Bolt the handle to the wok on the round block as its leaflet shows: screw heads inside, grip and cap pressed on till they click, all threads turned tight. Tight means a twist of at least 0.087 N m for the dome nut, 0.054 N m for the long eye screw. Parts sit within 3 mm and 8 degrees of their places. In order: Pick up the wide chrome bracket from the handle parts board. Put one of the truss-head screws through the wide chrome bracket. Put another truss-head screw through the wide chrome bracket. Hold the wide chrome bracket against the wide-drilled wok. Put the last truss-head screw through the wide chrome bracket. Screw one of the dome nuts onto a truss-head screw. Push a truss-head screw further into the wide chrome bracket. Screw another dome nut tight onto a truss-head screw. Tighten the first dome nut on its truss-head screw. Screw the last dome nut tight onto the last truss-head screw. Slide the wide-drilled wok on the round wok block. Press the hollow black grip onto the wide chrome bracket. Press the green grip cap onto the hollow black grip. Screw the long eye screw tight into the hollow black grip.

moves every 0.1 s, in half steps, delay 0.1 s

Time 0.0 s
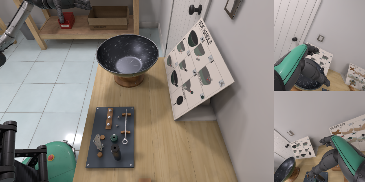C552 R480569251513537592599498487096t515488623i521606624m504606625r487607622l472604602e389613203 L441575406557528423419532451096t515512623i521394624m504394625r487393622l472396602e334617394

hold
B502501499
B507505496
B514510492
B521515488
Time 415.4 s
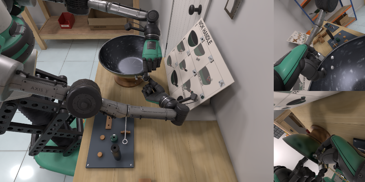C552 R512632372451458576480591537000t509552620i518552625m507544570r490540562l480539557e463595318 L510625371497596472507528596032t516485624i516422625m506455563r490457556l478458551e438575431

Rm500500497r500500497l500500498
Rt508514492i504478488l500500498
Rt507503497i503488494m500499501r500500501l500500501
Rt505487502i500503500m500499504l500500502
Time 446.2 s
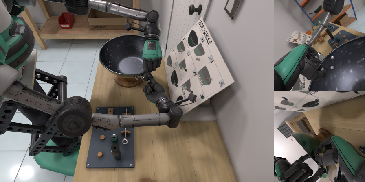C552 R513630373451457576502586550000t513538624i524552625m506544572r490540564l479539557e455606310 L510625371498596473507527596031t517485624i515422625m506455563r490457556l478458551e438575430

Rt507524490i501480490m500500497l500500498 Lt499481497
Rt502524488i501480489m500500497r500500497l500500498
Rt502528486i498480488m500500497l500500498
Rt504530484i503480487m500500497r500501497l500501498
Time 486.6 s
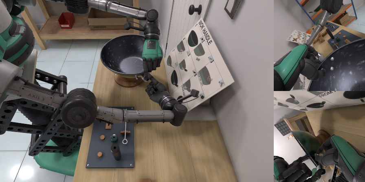C552 R513630373444462573507586550000t513537625i516555625m507545563r490543556l478542551e458602313 L510625371498597474506526596027t517481624i515423625m506455563r490457556l478458551e438574432

hold
hold
R497500499495506513500
R496500497492510526500t509527488i505477489
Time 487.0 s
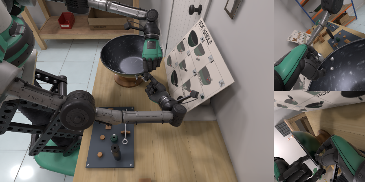C552 R513630373445461574506586550000t513537625i516555625m507545563r490543556l478542551e458603313 L510625371498597474506526596027t517481624i515423625m506455563r490457556l478458551e438574432

R496500497495508522500
R497500499
hold
R500500500500500500500
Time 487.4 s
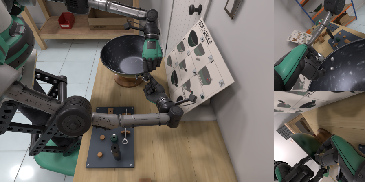C552 R513630373453457578498588547000t513537624i516556625m507545563r490543556l478542551e455606310 L510625371498597474506526596027t517481624i515423625m506455563r490457556l478458551e438574432

hold
R500500500497500504500
R500500500493498512500
R499500498489496519500
Rt511527488
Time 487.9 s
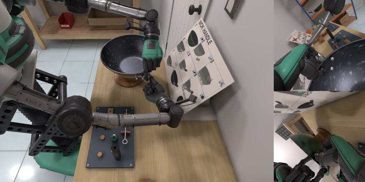C552 R513630372455458579493589544000t513537624i516556625m507545563r490543556l478542551e455606310 L510625371498597474506526596027t517481624i515423625m506455563r490457556l478458551e438574432

hold
R500500500
hold
hold
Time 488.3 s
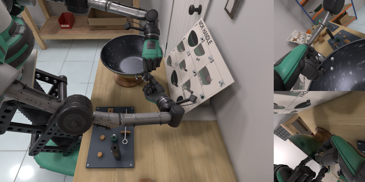C552 R513630372456458579490590542000t514537625i517556625m507545563r490543556l478542551e456605311 L510625371498597474506526596027t517481624i515423625m506455563r490457556l478458551e438574432

hold
hold
Rt511528488i504478490
hold
hold
hold
Rt511527488i503477489
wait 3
Rt512528488i504478490
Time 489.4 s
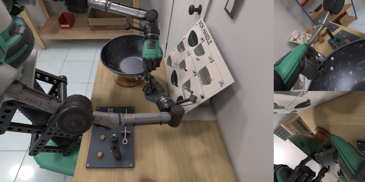C552 R513630372456458579490590542000t514537625i517556625m507545563r490543556l478542551e456605311 L510625371498597474506526596027t517481624i515423625m506455563r490457556l478458551e438574432

hold
hold
hold
hold
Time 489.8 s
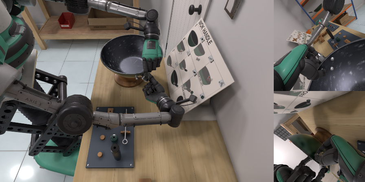C552 R513630372456458579490590542000t514537625i516556625m507545563r490543556l478542551e456605311 L510625371498597474506526596027t517481624i515423625m506455563r490457556l478458551e438574432

hold
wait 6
R500500500497496508500
R500498500494492514500
R501498502494492512500
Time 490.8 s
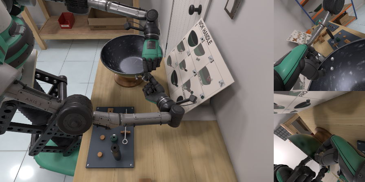C552 R513630372456457579486590541000t515537625i516556625m507545563r490543556l478542551e457603312 L510625371498597474506526596027t517481624i515423625m506455563r490457556l478458551e438574432

hold
hold
hold
R501500502496498506500
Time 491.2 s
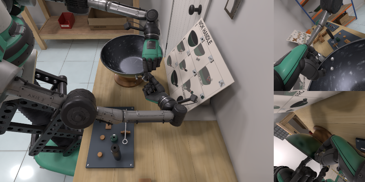C552 R513630372455457579482590539000t515537625i516556625m507545563r490543556l478542551e459601314 L510625371498597474506526596027t517481624i515423625m506455563r490457556l478458551e438574432

R501500502493496512500
R501500502494496510500
hold
hold
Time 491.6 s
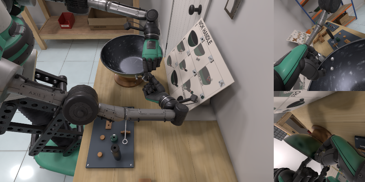C552 R513630372456457579477590536000t515537625i516556625m507545563r490543556l478542551e460599315 L510625371498597474506526596027t517481624i515423625m506455563r490457556l478458551e438574432

R498500501
Rt493511494i504479490 Lt496486497
Rt491507496
hold
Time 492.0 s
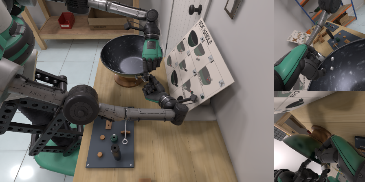C552 R513631373456458579476591535000t527555618i517551624m507545563r490543556l478542551e460599316 L510625371497597474506526596026t517480624i516423625m506455563r490457556l478458551e438574432

Rt495505498i504481491m500500501
Rt493496501i502491495m500499504r500499502l501499502 Lt496487498
Rt491484505i500504500m500499509r500499504l501499503
Rt490478506i499510501m500499506r500498505l500498504
Rr500499504l500499503
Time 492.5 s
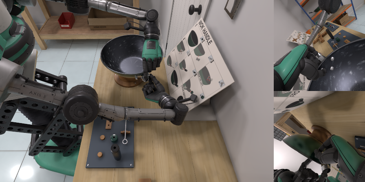C552 R513631373456458579476591535000t526549620i517554624m507543569r490542559l479541553e460599316 L510625371498597474506526596026t517480624i516422625m506455563r490457556l478458551e438574432

Rt491485504i499506501m500500502
Rt493493501r500500502l500500502
Rt497498500m499500502r500500502
Rt499500500m499500502r500500502l500500502
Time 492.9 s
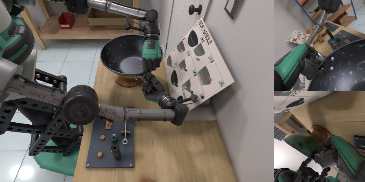C552 R513630372456457579477590536006t514531624i516561625m506543572r490541563l478540557e460599315 L510625370498597474506526596026t517480624i516423625m506455563r490457556l478458551e438574432

Rm500500502r500500502
Rm500500502r500500502l501500502
hold
hold
Rl500499501
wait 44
R503502496t500498500i499503500
R505504491
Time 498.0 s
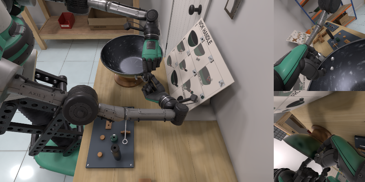C552 R513630372456457579477590536006t515532625i516562625m506543574r490541566l478539560e460599315 L510625370498597474506526596026t517480624i516423625m506455563r490457556l478458551e438574432

R505508487500502500500
R505512482500504500500i500501500
R498518481500512500500
R489516481501516497500e443570432
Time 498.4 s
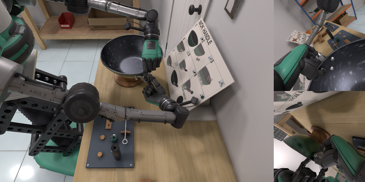C552 R514632370457457580477590536009t514530625i515564625m506543574r490541566l478539560e462597316 L510625370498597474506526596026t517480624i516422625m506455563r490457556l478458551e438574432

R479516479501520497500e431572425
R478512482501522497500e434556436
R472514478502526499500e418556435
R465514477502530499500
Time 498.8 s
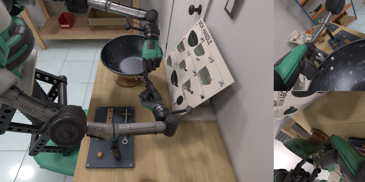C552 R510635366469458585485591539009t515530625i515564625m506543574r490541566l478539560e445613299 L510625370498597474506526596026t517480624i516422625m506455563r490457556l478458551e438574432

R465502482501526497500
R468490489501520497500
R469484495502514499500
R471484499502512499500
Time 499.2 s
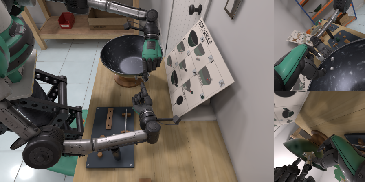C552 R504636363482458589493591541009t515530625i515564625m506543574r490541566l478539560e433618291 L510625370498597474506526596026t517480624i516422625m506455563r490457556l478458551e438575432

R477486498502510499500
R484490499502508499500
R491494500
hold
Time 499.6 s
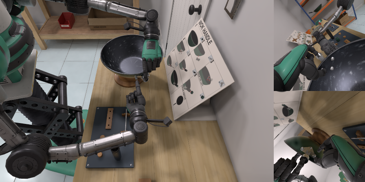C552 R499633362489457590496590542009t515530625i515564625m506543574r490541566l478539560e423621286 L510625370498597474506526596026t517480624i516422625m506455563r490457556l478458551e438575432

hold
Li501514499
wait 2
L504502503497500499500i502515498
L506504504497498499500
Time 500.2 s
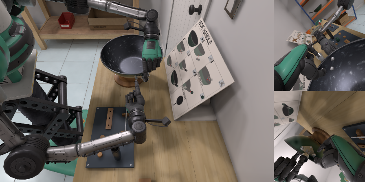C552 R499632362489457590496590543009t515530625i515564625m506543574r490541566l478539560e423621286 L510625371498597474506526596026t517480624i515422625m506455563r490457556l478458551e438575432

L508502507497496499500t495487497
L510502506497494499500
L511504508497492499500
L511502508499492498500
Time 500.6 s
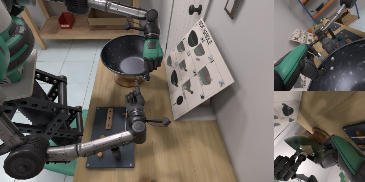C552 R499632362489457590496590543009t515530625i515564625m506543574r490541566l478539560e423621286 L511625371499596473501527596026t517480624i516422625m506455563r490457556l478458551e438575433

L511502508500494500500
hold
L504502505497500499500
hold
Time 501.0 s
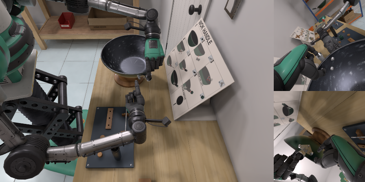C552 R499632362489457590496590543009t515530625i515564625m506543574r490541566l478539560e423621286 L512625372499597474498526597026t517479624i516422625m506455563r490457556l478458551e438575433

L502502504497500499500
hold
hold
hold
Lt496487497
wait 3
L501500502500500500500
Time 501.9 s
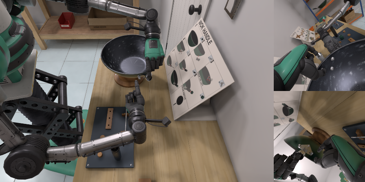C552 R499632362489457590496590543009t515530625i515564625m506543574r490541566l478539560e423621286 L513625372500596474498526596026t517479624i516422625m506455563r490457556l478458551e437575433

hold
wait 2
Lt497491498i501510499
Lt499497500i500503500
Lt500501500i500499500
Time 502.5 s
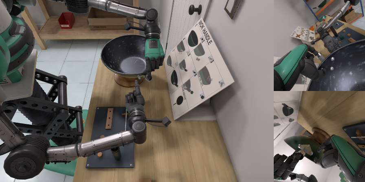C552 R499632362489457590496590543009t515530625i515564625m506543574r490541566l478539560e423621286 L513625372499597474497526597027t517480624i516422625m506455563r490457556l478458551e437575433

Lt500501500i500499500
Lt499502500i500499500
Lt499503500
Lt499505500i500498500
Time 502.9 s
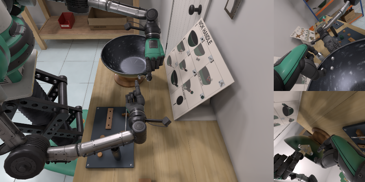C552 R499633362489457590496590543009t515530625i515564625m506543574r490541566l478539560e423621286 L513625372500597474498526597030t517482624i516418625m506455563r490457556l478458551e437575433

Lt499505500
Lt500503500i501499500
hold
Lt500499500
hold
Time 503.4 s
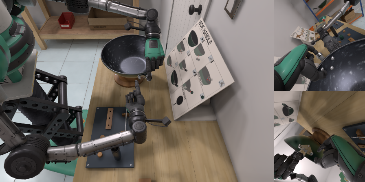C552 R499633362489457590496590543009t515530625i515564625m506543574r490541566l478539560e423621286 L513625372500597474498526596035t517485624i516416625m506455563r490457556l478458551e437575433

hold
R502500499 L498480505497500499500t499504500i499498500m500501503r500501502l500501501
R502500499500498500500 L499464512499498498500t499505500m500501506r500504504l501503503
R504500500 L496464511499486498500i499498500r500501505l501502505
R505500502500498500500 L490480503500472500500t499503500m500500506r500501503
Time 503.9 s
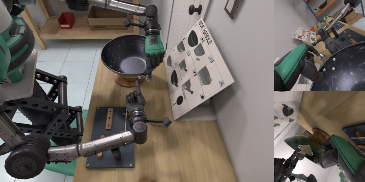C552 R500633362488457590496590543009t515530625i515564625m506543574r490541566l478539560e424620286 L513620373502596473494527596039t516489624i515414625m506456568r490460559l479461554e437574440

R504500503500498500500 L486492498498466501500i500501500m500500506r500499505l500500502
R503500501500496500500 L484496494497466499500i500502500l500500503
R504500498 L483498493499466498500e478486560
R506498499499498498500 L485498492499464498500m500500501r500500502l500500503e482474551
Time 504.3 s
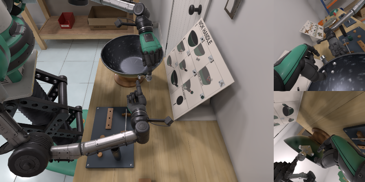C552 R500633362486457589495590543009t515530625i515564625m506543574r490541566l478539560e425620287 L510619373507596474474527593040t515491624i515415625m506456573r490459564l479461557e433574451

R504500500499498498500 L486496494499464498500e485466543
R504500500500498500500 L486498494497464499500r500501501e491458531
R504500500500498500500 L485498492497466499500r500501501e492444524
R504498500500498500500 L485498492500466500500e498430510
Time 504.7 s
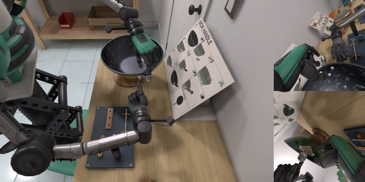C552 R501633362485457589495590543009t515530625i515564625m506543574r490541566l478539560e427620288 L508618372515596476452528583040t515491624i515415625m506457574r490459565l478461559e430567460

R504500498500498500500 L485498492500466500500e502432499
R504500498500496500500 L485498492498466501500e501454497
R504500500 L488498493498472501500e498484501
R505498502 L492498497498478501500e499506503
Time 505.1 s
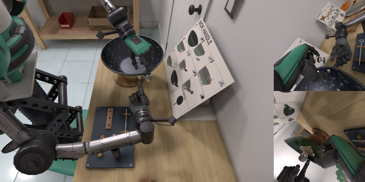C552 R502633362483457589494590542009t515530625i515564625m506543574r490541566l478539560e429619288 L505618370520596480434528569040t515491624i515415625m506457574r490460566l478461559e429555461

R503498501 L497498499499486498500
hold
hold
R500500500500498500500 L500498500
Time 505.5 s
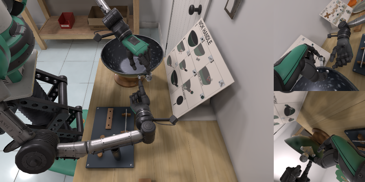C552 R503633362483457589494590542009t515530625i515564625m506543574r490541566l478539560e430619289 L504618370522596481429529564040t515491624i515415625m506457574r490460566l478461559e429557462

hold
R500500500
L500502500t500502500i500498500
L503518496501500502500t500504500i500496500
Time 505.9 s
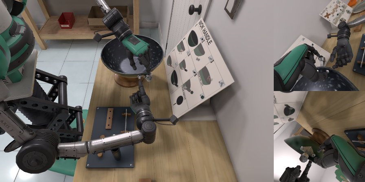C552 R503633362482457589494590542009t515530625i515564625m506543574r490541566l478539560e430619289 L504618370522596481429529564040t515491624i515415625m506457574r490460566l478461559e429557462

L505534493500502504500
L505536493
L505524496
L501514497
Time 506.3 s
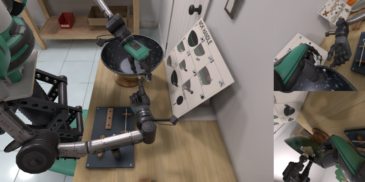C552 R503633362482457589494590542009t515530625i515564625m506543574r490541566l478539560e430619289 L505625369520596481429528564046t515495624i515412625m506457574r490460566l478461559e431560460

L500508500
hold
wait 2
Lt500493500i500507500
hold
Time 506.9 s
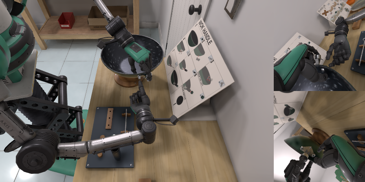C552 R503633362482457589494590542009t515530625i515564625m506543574r490541566l478539560e430619289 L505626369520596481429528564046t515495624i515412625m506457574r490460566l478461559e431561459

hold
Lt500496500i500506500
Lt500496500
Lt500501500i500505500
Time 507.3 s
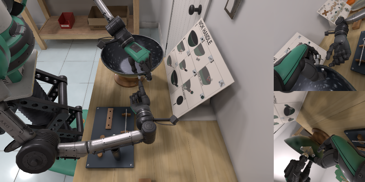C552 R503633362482457589494590542009t515530625i515564625m506543574r490541566l478539560e430619289 L505626369520596481429528564035t515488624i515420625m506457574r490460566l478461559e431561459

Lt500497500i500503500
Lt500490499i500509499m500500498r500500498l501500498
L500500500t501483498i501514498m500500497r500500497
Lt501482498i501515498m500500497l501499497
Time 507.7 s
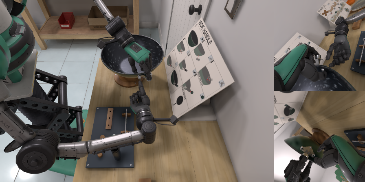C552 R503633362482457589494590542009t515530625i515564625m506543574r490541566l478539560e430619289 L505626368520596481429528564033t515487624i515422625m506456573r490460565l479461558e431561459

Lt502481498i502516498m500500497r500500497
Li501516498m500500497r500500497l500500498
Lt502481497m500500497r500500497l500500498
Lm500500497r500500497l500500498
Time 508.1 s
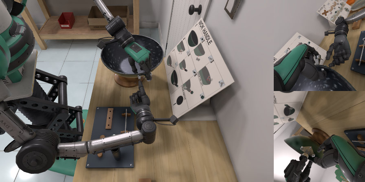C552 R503633362482457589494590542009t515530625i515564625m506543574r490541566l478539560e430619289 L505626368520596481429527565031t515486624i516424625m506456569r490460561l479460555e431560459

Lm500500497r500500497l500499498
Lm500500497l500499498
Lt502482497m500500497r500499498l500499498
Ll500499498
Lm500499498r499499499
Lt502481497r499499499
